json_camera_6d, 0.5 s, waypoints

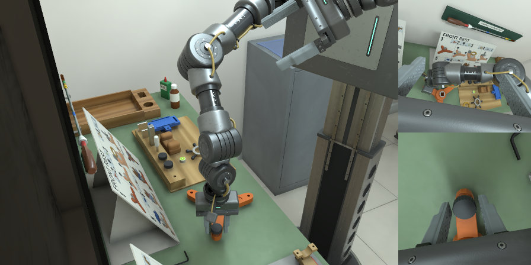R 48 266 1027, 2 82 57, -100 4 -2, 41. L 146 -173 702, -81 42 40, -13 -80 58, 110. Base. Camera 843, -2 -83 -56
{"right": {"position": [0.048, 0.266, 1.027], "rotation": [0.042, 0.566, -0.823, -0.999, 0.040, -0.023], "gripper": 0.041}, "left": {"position": [0.146, -0.173, 0.702], "rotation": [-0.571, -0.418, -0.707, -0.131, -0.803, 0.581], "gripper": 0.110}, "base": [0.000, 0.000, 0.000]}

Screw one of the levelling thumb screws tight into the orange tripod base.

{"right": {"position": [0.048, 0.266, 1.027], "rotation": [0.664, 0.415, -0.622, -0.748, 0.384, -0.542], "gripper": 0.020}, "left": {"position": [0.146, -0.173, 0.702], "rotation": [-0.571, -0.418, -0.707, -0.131, -0.803, 0.581], "gripper": 0.110}, "base": [0.000, 0.000, 0.000]}
